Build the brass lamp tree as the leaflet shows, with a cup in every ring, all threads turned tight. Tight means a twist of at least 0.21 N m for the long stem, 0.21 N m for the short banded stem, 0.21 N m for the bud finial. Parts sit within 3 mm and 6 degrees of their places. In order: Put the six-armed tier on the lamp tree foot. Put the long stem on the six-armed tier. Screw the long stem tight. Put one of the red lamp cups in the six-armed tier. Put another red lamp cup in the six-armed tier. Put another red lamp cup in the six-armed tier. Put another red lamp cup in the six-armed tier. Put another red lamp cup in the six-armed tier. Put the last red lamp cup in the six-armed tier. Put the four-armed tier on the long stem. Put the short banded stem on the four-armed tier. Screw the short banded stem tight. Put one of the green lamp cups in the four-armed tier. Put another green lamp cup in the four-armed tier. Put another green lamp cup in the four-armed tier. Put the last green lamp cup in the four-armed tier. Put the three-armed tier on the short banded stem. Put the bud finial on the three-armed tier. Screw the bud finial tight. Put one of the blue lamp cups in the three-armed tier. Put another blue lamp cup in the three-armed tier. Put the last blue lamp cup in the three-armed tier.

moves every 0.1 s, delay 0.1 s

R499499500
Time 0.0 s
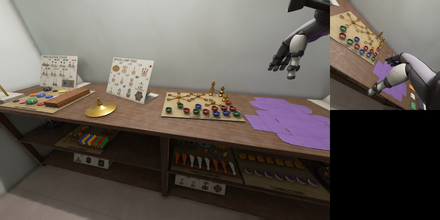C532 R575513329500600500534500594081t513490603i518589604m503590605r489590602e546516253 E520532

hold
Ri501500500r500491501
Rm501500500r500464495
Ri502500500m502500500r502446473
Rr502457456
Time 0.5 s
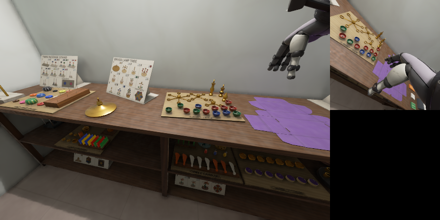C532 R575513329500600500534500594081t513490603i518589604m504590605r489576603e546516254 E520532

Rr502481461
Rr501497479
hold
Rr500500497
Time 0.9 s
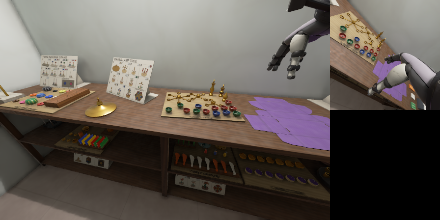C532 R575513329500600500534500594081t513489603i520589604m505590605r491534558e546516254 E520532

R499498500
R499494500e499494499
R499489500e499488499
R499482499e498480498
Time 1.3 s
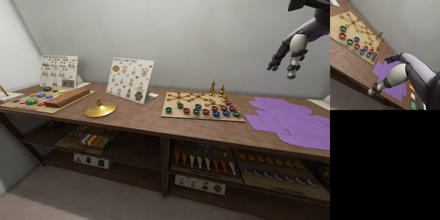C532 R575513329500600500534500594081t513489603i520589604m505590605r492534555e547517254 E520532

R499476499e500477500
R499471500e503477504
R499467500e507479508
R499467500e507479508
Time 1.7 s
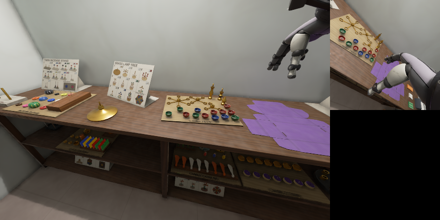C532 R575512329500600500534500594081t513489603i520589604m505590605r492534555e547518254 E520532

R499470500e504477505
R499472500e502475502
R499472500e501474501
R499472500e501474501
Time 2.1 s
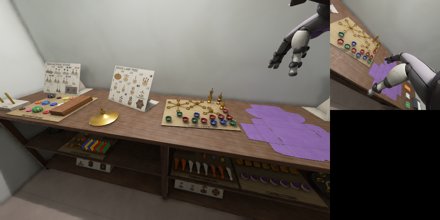C532 R575511328500600500534500594081t513489603i520589604m505590605r492534555e548519256 E520532

R499473500e499472498
R499473500e499472498
R499472500e500472499
R499472499e500472500
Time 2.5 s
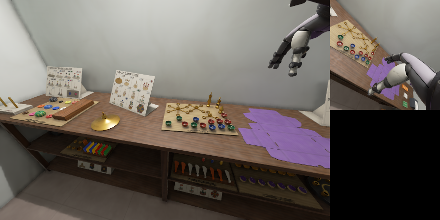C532 R575511329500600500534500594081t513489603i520589604m505590605r492534555e548519256 E520532

R499474500e498472498
R499474500e498472498
R499472500e500473500
R499471499e500473501
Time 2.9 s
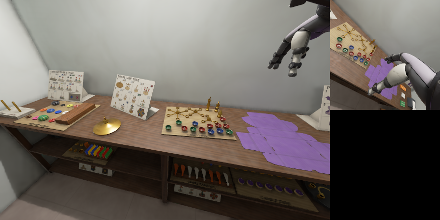C532 R575512329500600500534500594081t513489603i520589604m505590605r492534555e548519256 E520532

R499472500e500473500
R499472500e499472499
R498472500e500472499
R499473499e499472498
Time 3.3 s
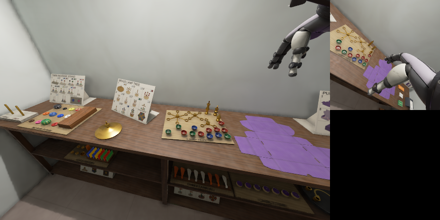C532 R575512329500600500534500594081t513489603i520589604m505590605r492534555e548519256 E520532

R499477499e495470494
R499482500e492471491
R498488500e494480493
R498494500
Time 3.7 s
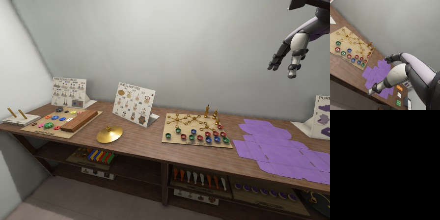C532 R575513329500600500534500594081t513489603i520589604m505590605r492534555e547518254 E520532

hold
hold
hold
B504503504
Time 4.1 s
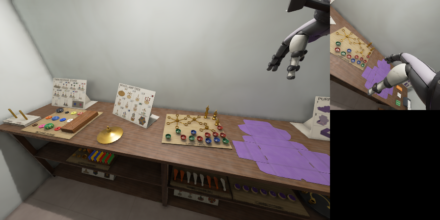C532 R575513329500600500534500594081t513489603i520589604m505590605r492534555e546516253 E520532

B511509510
B520517517
B527523525
B534529531
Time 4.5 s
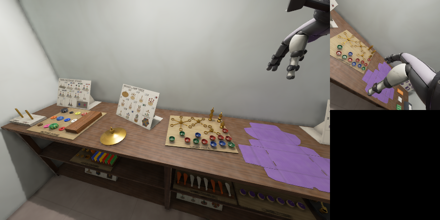C532 R575513329500600500534500594081t513489603i520589604m505590605r492534555e547516252 E520532

B539534536
B544538541
B547542544
B550544546
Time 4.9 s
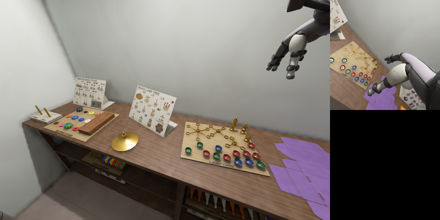C532 R575513329500600500534500594081t513489603i520589604m505590605r492534555e548516250 E520532

B551545548
B551545548
B549544546
B546541543
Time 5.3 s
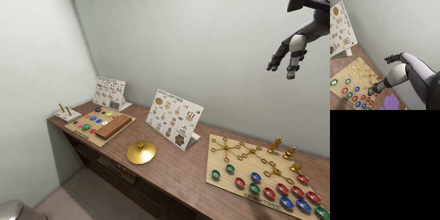C532 R575513329500600500534500594081t513489603i520589604m505590605r492534555e548516249 E520532

B543537540
B538533536
B532528530
B525521523
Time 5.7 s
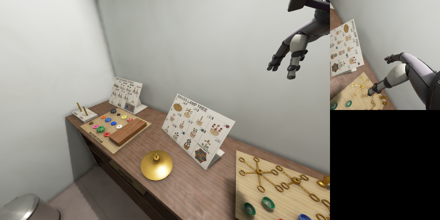C532 R575513328500600500534500594081t513489603i520589604m505590605r492534555e548516250 E520532

B518515516
B510508509
hold
hold
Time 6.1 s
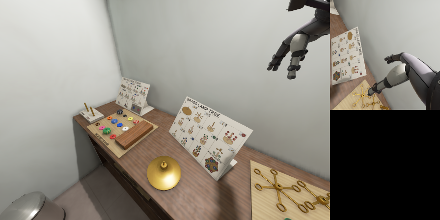C532 R575513328500600500534500594081t513489603i520589604m505590605r492534555e547516252 E520532

hold
hold
hold
hold
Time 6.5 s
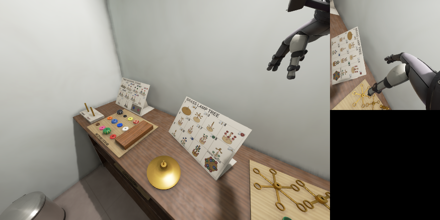C532 R575513329500600500534500594081t513489603i520589604m505590605r492534555e546516254 E520532

hold
R507511497500495500500t500503501i500495501m500497500
R515524495500490500500t500511501i500486501m500488500
R524539493500485500500t500511501i500486501m500488500
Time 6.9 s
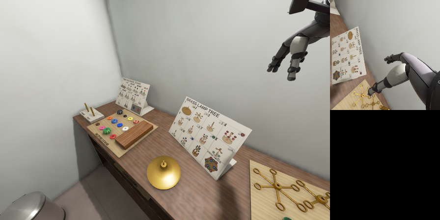C532 R576515328500600500532500595081t513491604i520585605m505588605r492534555e546516253 E520532

R530547491500481500500t500512500i500489500m500488500
R532553490500479500500t500510500i500489500m500488500
R533554490500479500500t500512500i500491500m500488500
R533555490501479499500t500512500i500495500m500495500
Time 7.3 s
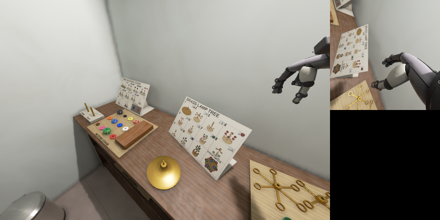C532 R587531326500600500510500599051t513506605i520569606m505571605r492534555e550513243 E520532

R533554490501479499500t500502500i500498500m500498500
R533554490500478500500t500505499i500496499m500496499
R534554491500478500500t501519496i499489498m500488497r500500498
R534555491500478500500t500506499i500497499m500497499r500501500
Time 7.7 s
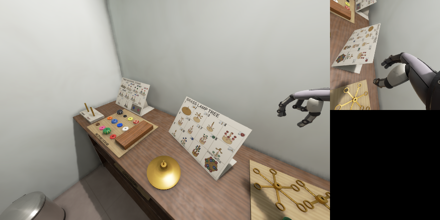C532 R598550322500600500485500599037t513514604i520563605m505565605r492534555e563515238 E520532

R534555491500479500500t500496501i500504501m500502501r500500501
R533555490500479499500r500500501
R532554490500479499500t500493501m500503501
R531555491500480500500
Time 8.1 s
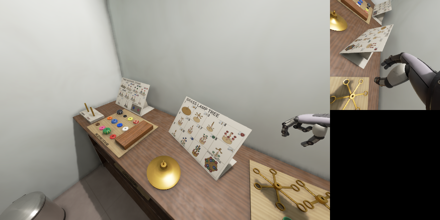C532 R610569319500600500460500592036t513516605i520565606m505564605r492534555e578523238 E520532

R530557491500481500500
R528559492500483500500
R525560492500485500500
R521560493500487500500
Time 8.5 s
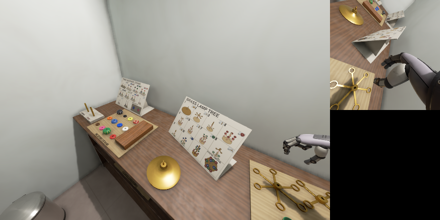C532 R620589316500600500441500581039t513514605i520565606m505565605r492534555e589536242 E520532

R518561494500488499500
R514562495500490499500
R510562497500493499500
R506555498500496500500
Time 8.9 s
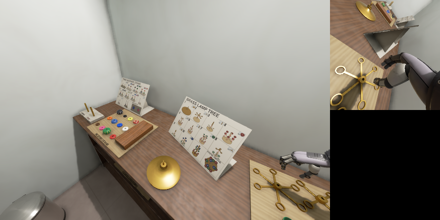C532 R627610315500600500431500572039t513514605i520565606m505565605r492534555e595549247 E520532

R503544498
R500527499
R499513499
hold
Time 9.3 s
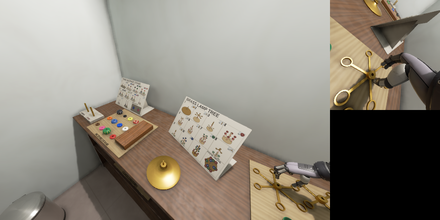C532 R628624314500600500429500570039t513514605i520565606m505565605r492534555e597558250 E520532

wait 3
R499498500
E498501
E483508
E455520
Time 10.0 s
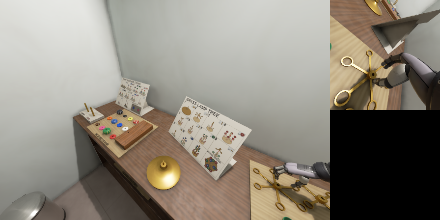C532 R628625314500600500429500570039t513514605i520565606m505565605r492534555e598558250 E520532

E421535
E391548
E372556
E369557
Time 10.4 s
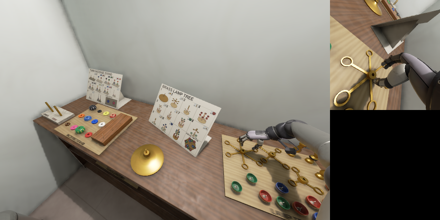C539 R600622348500600500412500548039t513514605i520565606m505565605r492534555e588556278 E505539

E382552
E409540
E444524
hold
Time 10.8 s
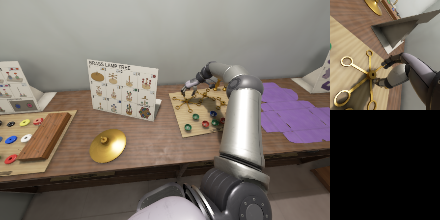C552 R528618386500600500400500498039t513514605i520565606m505565605r492534555e553552320 E475552

hold
hold
hold
hold
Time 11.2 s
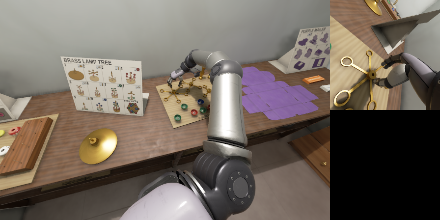C554 R514618389500600500401500488039t513514605i520565606m505565605r492534555e544551325 E469554

hold
R498507500501496500500
R496515501501492500500t500505500i500495500m500496500
R496524501500492500500i500494500m500495500
R497529501t500505500i500494500m500495500
R499527500t500505500i500494500m500495500
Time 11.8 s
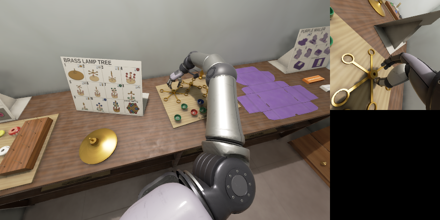C554 R513622390500600500402500482032t513517605i520561606m505562605r492534555e542556327 E469554

R500521499t500504500i500494500m500495500
R500512499t500504500i500493500m500495500
Rt499500500i500498499m500495500
Rt500504499i500496498m500499499
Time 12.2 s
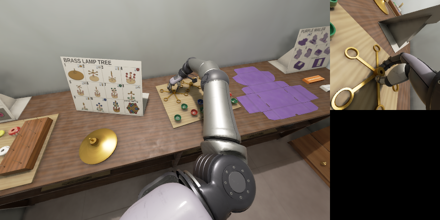C554 R513630390500600500402500481023t513520605i520556606m505557605r492534555e540562328 E469554

R500501499t501511497i499494498m500497498r500500498
Rt501518495i499491498m500494497
Rt501518495i499490498m500493498r500500497
Ri498489497
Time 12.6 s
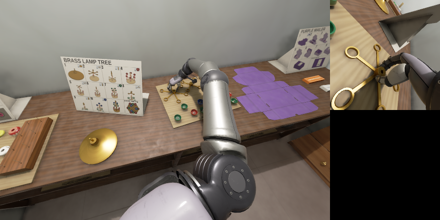C554 R513630390500600500402500481021t513522604i520555606m505556605r492534554e540562328 E469554

R500499499r500500498
R500493499i498490497r500500498
R500486498r500500498
R498472492501499500500
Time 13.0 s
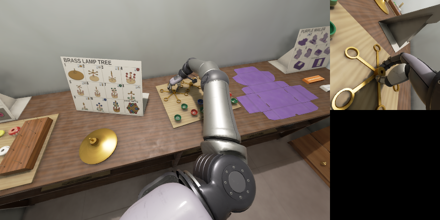C554 R513630390500600500402500481021t513522604i520555606m505555605r492534551e540562328 E469554

R496460482501498500500t502517495m499493497r500500498e513457488
R494454467501497500500
R492456453500496500500
R490461444500495500500t503517495m500493497r500501498
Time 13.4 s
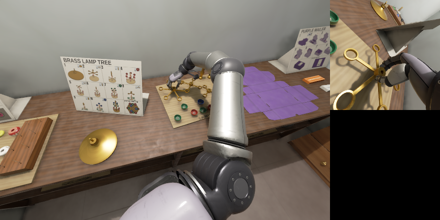C554 R511618383500600501402500479021t512522604i520555606m505555605r492534549e545550324 E469554

R489464440499494500500
R486466439499493500500
R483466440499493500500
R477465442500493500500r500501499
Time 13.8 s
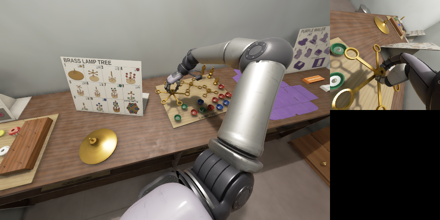C554 R508606364500600501404500472021t513522604i520555606m505555605r492535547e554532313 E469554

R472465445500493500500e501468468
R465464450500493500500
R459465455499493499500
R453465461499493500500
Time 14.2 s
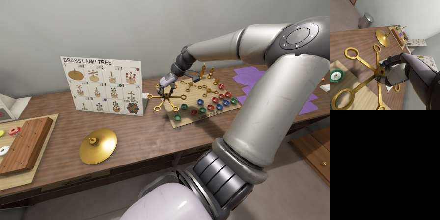C554 R498595346500600501407500464021t513522604i520555606m505555605r492536546e556521301 E469554

R450466466499493500500
R446466471499493500500
R444467474500493500500
R442468476500493500500
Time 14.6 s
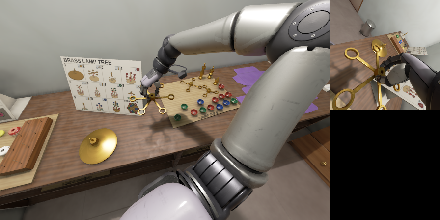C554 R481583335500600500410500457021t513522604i520555606m505555605r492536546e549514297 E469554

R443469478500494501500
R449472481500495501500e465493497
R458477485500496501500e470495497
R474485490500497500500
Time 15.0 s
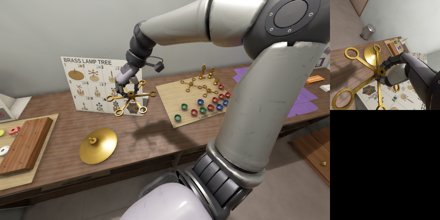C554 R463574328500600500413500451021t513522604i520555606m505555605r492536546e537511296 E469554

R487492495
hold
hold
hold
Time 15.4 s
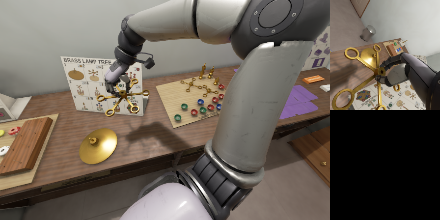C554 R458571326500600500414500449021t513522604i520555606m505555605r492536546e532510295 E469554

Rt501517495
hold
R499498498
hold
hold
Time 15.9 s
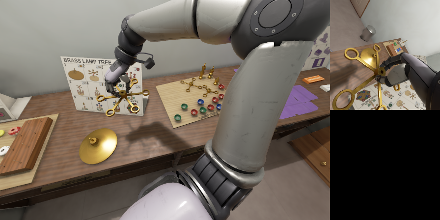C554 R458571326500600500414500449021t513522604i520555606m505555605r492536546e532510295 E469554

R500498498 B501504500
B504516500
B508531499
B512542499
